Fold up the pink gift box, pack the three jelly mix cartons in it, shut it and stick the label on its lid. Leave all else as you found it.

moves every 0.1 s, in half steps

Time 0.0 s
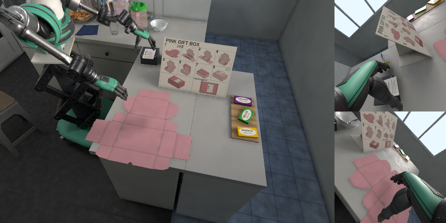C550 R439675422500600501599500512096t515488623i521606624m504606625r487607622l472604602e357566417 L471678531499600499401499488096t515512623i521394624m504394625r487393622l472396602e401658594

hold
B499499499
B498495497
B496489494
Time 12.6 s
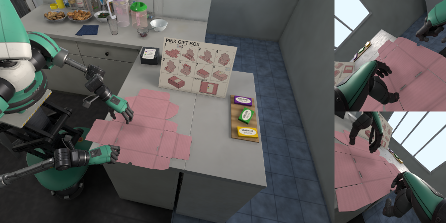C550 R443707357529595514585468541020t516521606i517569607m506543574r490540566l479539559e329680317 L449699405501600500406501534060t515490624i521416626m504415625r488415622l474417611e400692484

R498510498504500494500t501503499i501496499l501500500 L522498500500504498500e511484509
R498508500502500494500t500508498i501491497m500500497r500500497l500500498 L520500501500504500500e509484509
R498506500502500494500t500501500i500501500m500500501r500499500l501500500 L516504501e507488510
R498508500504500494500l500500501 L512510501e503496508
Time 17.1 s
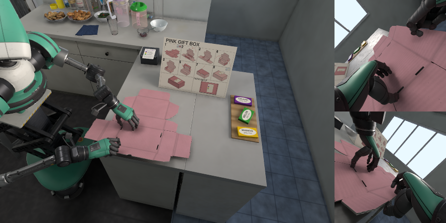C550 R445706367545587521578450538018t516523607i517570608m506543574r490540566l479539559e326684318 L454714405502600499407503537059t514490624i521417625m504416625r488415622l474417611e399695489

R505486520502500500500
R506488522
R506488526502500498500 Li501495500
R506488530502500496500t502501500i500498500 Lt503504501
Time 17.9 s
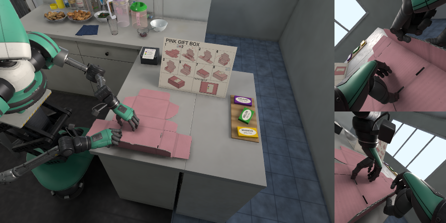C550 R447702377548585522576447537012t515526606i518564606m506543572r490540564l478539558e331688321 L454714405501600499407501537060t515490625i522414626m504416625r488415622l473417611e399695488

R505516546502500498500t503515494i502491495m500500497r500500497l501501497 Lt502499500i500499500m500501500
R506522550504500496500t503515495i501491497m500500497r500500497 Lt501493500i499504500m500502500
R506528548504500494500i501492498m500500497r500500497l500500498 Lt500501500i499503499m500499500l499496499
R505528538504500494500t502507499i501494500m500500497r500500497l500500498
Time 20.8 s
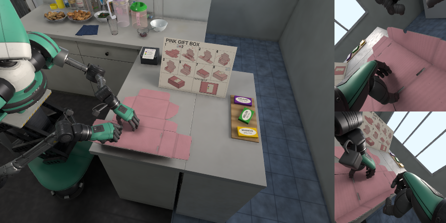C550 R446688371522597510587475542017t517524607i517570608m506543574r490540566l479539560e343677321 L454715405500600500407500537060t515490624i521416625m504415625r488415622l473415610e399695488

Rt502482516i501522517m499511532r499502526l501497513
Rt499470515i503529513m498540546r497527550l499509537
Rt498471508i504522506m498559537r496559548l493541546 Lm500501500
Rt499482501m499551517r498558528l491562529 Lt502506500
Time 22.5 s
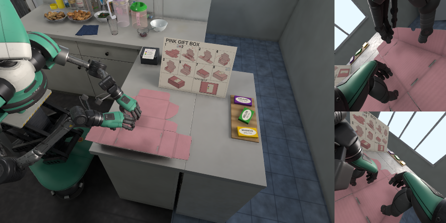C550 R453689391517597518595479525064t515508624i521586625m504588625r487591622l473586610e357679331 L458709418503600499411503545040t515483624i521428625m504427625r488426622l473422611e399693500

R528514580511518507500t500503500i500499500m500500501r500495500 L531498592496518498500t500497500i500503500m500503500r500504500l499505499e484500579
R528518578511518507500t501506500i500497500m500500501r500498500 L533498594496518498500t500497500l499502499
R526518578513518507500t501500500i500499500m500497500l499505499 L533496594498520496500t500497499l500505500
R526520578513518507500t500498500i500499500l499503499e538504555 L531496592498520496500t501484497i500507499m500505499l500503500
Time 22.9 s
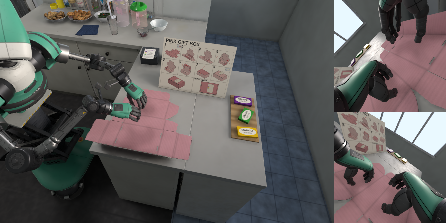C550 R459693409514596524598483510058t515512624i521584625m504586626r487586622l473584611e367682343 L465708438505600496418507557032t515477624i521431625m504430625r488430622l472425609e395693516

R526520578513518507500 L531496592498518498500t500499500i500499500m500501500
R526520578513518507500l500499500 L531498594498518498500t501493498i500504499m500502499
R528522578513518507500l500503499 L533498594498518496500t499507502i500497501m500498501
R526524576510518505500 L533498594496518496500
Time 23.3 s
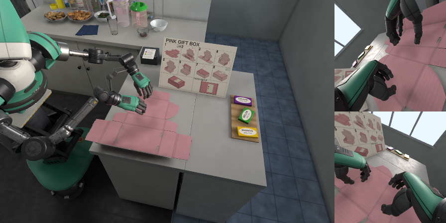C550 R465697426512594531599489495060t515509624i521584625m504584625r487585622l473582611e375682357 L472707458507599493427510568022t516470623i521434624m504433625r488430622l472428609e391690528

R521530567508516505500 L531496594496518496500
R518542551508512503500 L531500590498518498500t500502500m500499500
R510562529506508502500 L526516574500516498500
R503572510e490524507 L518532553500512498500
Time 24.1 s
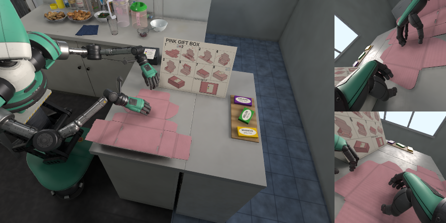C550 R469712438512593536599493485060t515509624i521584625m504584625r487585622l474584611e376687367 L480711480508599489439514578030t515476624i521431625m504431626r488430622l472428609e388688533

hold
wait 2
R498498498 L498500498
hold
hold
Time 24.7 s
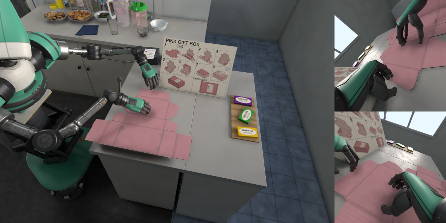C550 R469712437512593536599493485060t515509624i521584625m504584625r487585622l474584611e376687367 L480711480508599490439513578030t515476624i521431625m504431626r488430622l472428609e388688533

L500500500
hold
Lt500501500i500498500m500501499
Lt500509502i499489502m500509494r500505498l500502500
Lt500521502i497476502m501522478r501521485l503515495
Lt500530499i495472499m502523462r502528467l507530479
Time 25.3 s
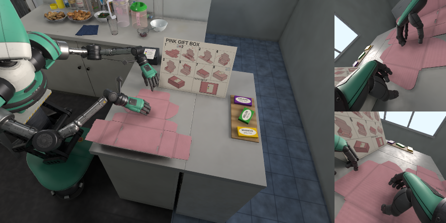C550 R469712437512593536599493485060t515509624i521584625m504584625r487585622l474584611e376687367 L480711480508599490439513578044t515490626i519413628m505448611r488445613l474438607e388688533

Lt500527497i495475496m501514462r502523453l507530462
Li498486496m500505473r501508463l504516461
Li499493498m501502490r501501482l501503472
Lm500501494l500500490
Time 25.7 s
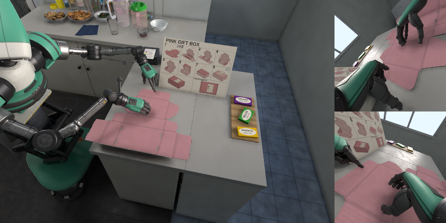C550 R469712437512593536599493485060t515509624i521584625m504584625r487585622l474584611e376687367 L480711480508599490439513578070t515511623i516396624m506457577r490460570l479461563e388688533

Lt501501500r500500498
Lm500499497r500500498l500500498
Lr500500498l500500498
L500500500t500490501i500505501r500500497l500500497
Lt500489502i500511502r500500498
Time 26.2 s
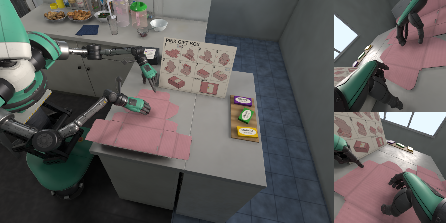C550 R469712437512593536599493485060t515509624i521584625m504584625r487585622l474584611e376687367 L480711480508599490439513578065t515507624i515398625m506456574r490460567l479461560e388688533

L500502500t500488501i500511501
Lt500491498i500512496
L498502500t500490492i500512490
L498502500t500489486i500513484
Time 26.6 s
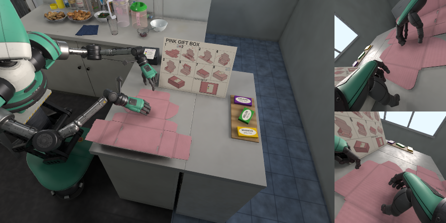C550 R469712437512593536599493485060t515509624i521584625m504584625r487585622l474584611e376687367 L480712480508599490439513578042t516493620i515416618m506456574r490460566l479461560e388688533

L500502500t501490484i501511486
L500502500t501490489i501510492
L500502500t501490495i501506499
L500502500t499494498i500503499m500500499r500499499l500499499
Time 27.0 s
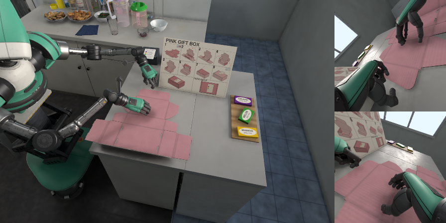C550 R469712437512593536599493485060t515509624i521584625m504584625r487585622l474584611e376687367 L480713480508599490439513578023t517480607i517427608m506456574r490460566l479461560e388688533

L500502500t500499499i500502500m500500501r500499500l500499500
L498502500t500498499i500503499m500500501
L498502500m500500501
L500502500t500497500i500502500
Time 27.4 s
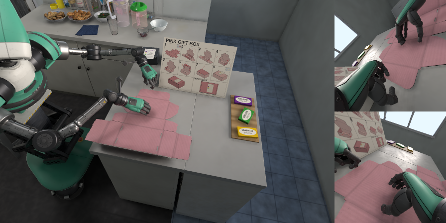C550 R469712437512593536599493485060t515509624i521584625m504584625r487585622l474584611e376687367 L480713480508599490439513578019t517477606i517430607m506456575r490459566l479460560e387689533

L500502500t500498500i500503499m500500499
L500502500t501493498i502508497m500500497r500500497l500500498
L498502500t501500500i500501500m500500499r500501500l500501500
L498502500i499498501m500500501
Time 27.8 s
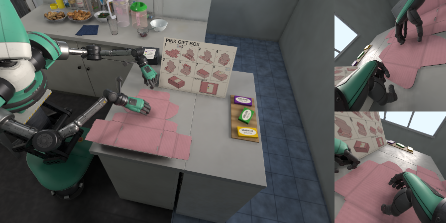C550 R469712437512593536599493485060t515509624i521584625m504584625r487585622l474584611e376687367 L480714480508599490439513578014t517474605i518434606m506457573r490460565l478461559e387689533

L500502500t500503501
hold
L500502498
hold
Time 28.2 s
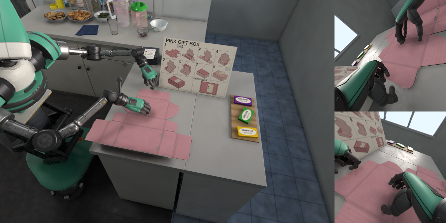C550 R469712437512593536599493485060t515509624i521584625m504584625r487585622l474584611e376687367 L480715480508599490439513578017t517476606i517431607m506457574r490460566l478461560e387689533

L498502500
L498502500
L500502500
hold
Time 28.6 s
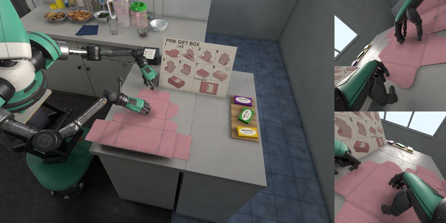C550 R469712437512593536599493485060t515509624i521584625m504584625r487585622l474584611e376687367 L480715480508599490439513578017t517476606i517431607m506457574r490460566l478461560e387689533

hold
hold
R500514500 L502508498
R498528500 L506516496
R498524500 L508522493502502502500
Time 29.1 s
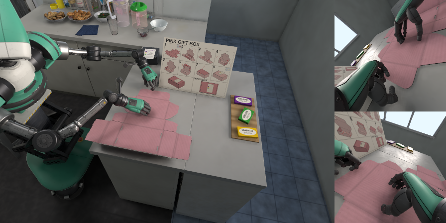C550 R469713437513592536599492485059t515509624i521584625m504584625r488585621l474584611e375688367 L480717479508599490439513578017t517476606i517431607m506457574r490460566l478461560e387690532

L510522493
Rr499498500 L507514489
L501506486
L499504482t500500501
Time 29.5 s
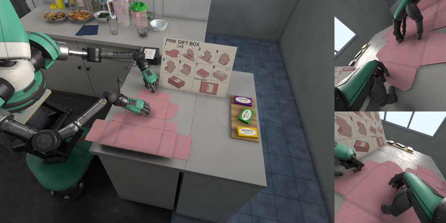C550 R469714437513592536599492485059t516510624i521584625m504584625r488586621l474584611e375688367 L481719478508599491439512578017t516476606i517431607m506457574r490460566l478461560e389690530

Rt498498501 L499504482
Rr499497501 L499506482
L499506486t503499500
Lt505498500
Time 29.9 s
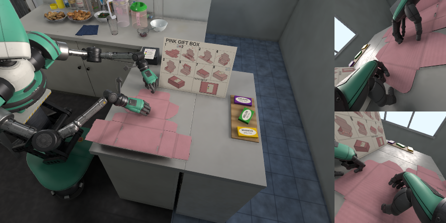C550 R469713437513593536599492485059t515510625i521584625m504584625r487586622l474584611e376688367 L481719476508599491439512579018t513477607i517431607m506457574r490460566l478461560e389691530

Rt499497500
Rr500497500 Lt507498499
L499504488t507497499
Rr500496500l499503499 L499500486t508497499
L499496486498500500500t509496499
L499494486496500498500
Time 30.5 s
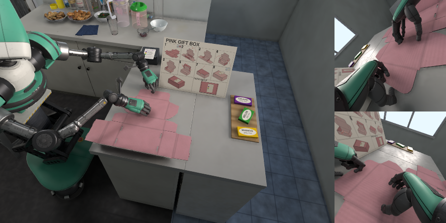C550 R469713437512593536599493485060t515509624i521584625m504584625r487585621l473584611e376688367 L481718476508599491440512579019t514478608i517431607m506457574r490460566l478461560e389691530

Rt499498500 L499492486494498496500t509495498
L497492486494498496500t509494497
Rr500498501 L497492486494500496500
L497492484494500496500t509493496
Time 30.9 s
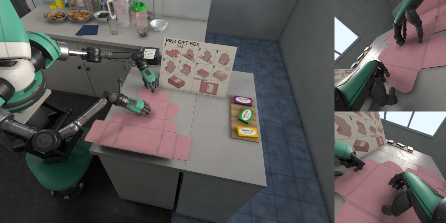C550 R469713437512593536599493485061t513508624i521584625m504584625r487583621l473583611e376688367 L481717476511598487440517578020t516478607i517431607m506457574r490460566l478461560e388691531

Rr500499501 L497492484494500496500t508492496
Rt502500501r500500501 L497492484492500497500t508492496
L502492494494498496500t499499500
L502494500494498496500t495503502
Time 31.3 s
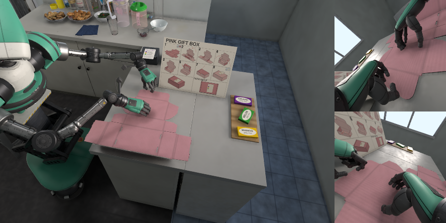C550 R469713437512593536599492485060t514509625i521584625m504584625r488583622l473583611e376688367 L480715473514597482440523577013t522472605i517431607m506457574r490460566l478461560e386692532

Rt502500500r499501500 L502494500494500496500t494504502
Rt501502500i500498500 L502494498494500494500
Rt502507500i500496500m500498500 L502492496494500494500
Rt502508500i500496500 L502492496494500496500
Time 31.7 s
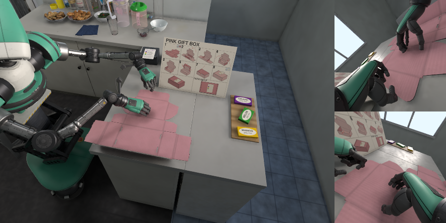C550 R468713437512593536599493486058t514509624i521582625m504583625r488584622l473583611e376688367 L480713472518596478441529576016t517475606i517431607m506457574r490460566l478461560e385693533

Rt501506500i500498500m500499500 L502492496494500496500
Ri500501500 L502492496494500496500
Rt501503500m500501500
Rt501502500i500502500
hold
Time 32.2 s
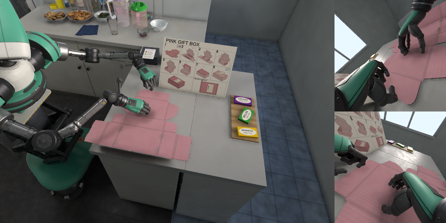C550 R468713437512593536599492485058t514510624i521582625m504583625r488584621l473584611e376688367 L480711471520595475442532575016t517475606i517431607m506457574r490460566l478461560e384694533

Rt501501500
Ri500501500m500501500
hold
Rt501501500i500501500r500501500
L506504502
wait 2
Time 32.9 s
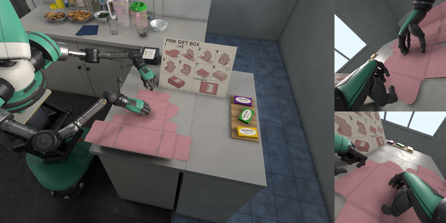C550 R468714437512593536599493485059t514509624i521583625m504584625r488584621l473584611e376688367 L480711472520595475442532575016t517475606i517431607m506457574r490460566l478461560e384694533

hold
L505510512509500507500
L506518524517498513500
L508520529519498515500
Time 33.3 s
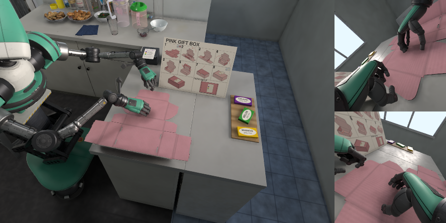C550 R468714437512593536599493485059t514510624i521583625m504584625r488584621l473584611e376688367 L481713474516597480440525576016t517475606i517431607m506456574r490460566l478461560e386692533

L508520527519500515500
L505520516513500511500
L502522504506500506500
L502526498
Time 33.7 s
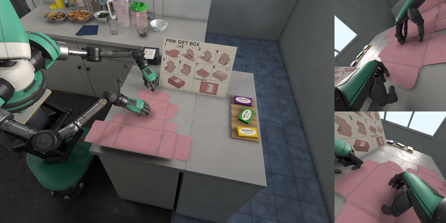C550 R468714437512593536599493485059t514510624i521583625m504584625r488584621l473584611e376688367 L481717478508599490439513578016t517475606i517431607m506457574r490460566l478461560e388690531

L504524496502500502500
L502516494
L501508490t500501501
L499508486
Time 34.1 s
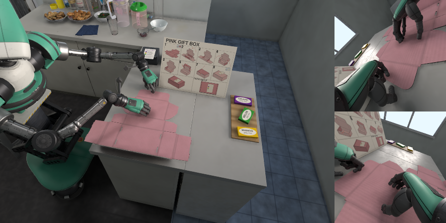C550 R468714437512593536599493485059t514510624i521583625m504584625r488585621l473584611e376688367 L481719477508599491439512578016t516475605i517431607m506457574r490460566l478461560e388691530

L499508484
L499508486
Rt501500501 L499508484
Lt503500501
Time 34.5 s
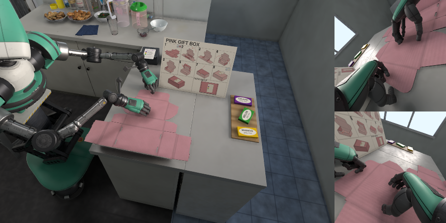C550 R468714437512593536599493485059t514510624i521583625m504584625r488585621l473584611e376688367 L480719475508599491438512578018t514476606i517431607m506457574r490460566l478461560e389691530

Lt505500501
L501510488
Lt507499500
Lt507498500
L499506486t508498500
L499502484498500500500t508497500
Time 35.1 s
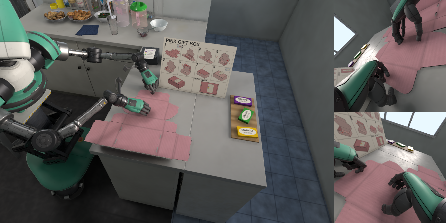C550 R468713437512593536599493486059t514510624i521583625m504584625r488585621l473584611e376688367 L480719475508599491439512578019t514478607i517431607m506456574r490460566l478461560e389691530

L499498484496500498500t509497499
L497496484494500498500t509496498
L497494484494500496500t510495498
L499492486494498496500t510494497
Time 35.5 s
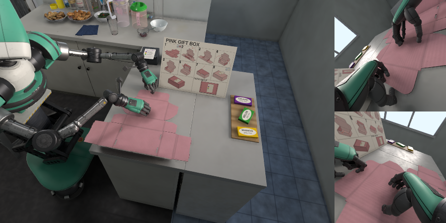C550 R469713437512593536599493486059t513509624i521583625m504584625r488584621l473584611e376688367 L480718474510599489439515578020t514479608i517431607m506456574r490460566l478461560e388691530

L497492484492498497500t510493497e493500509
L497492482492500495500t510492496
L497494484492500495500
L502494496494498494500t499499499
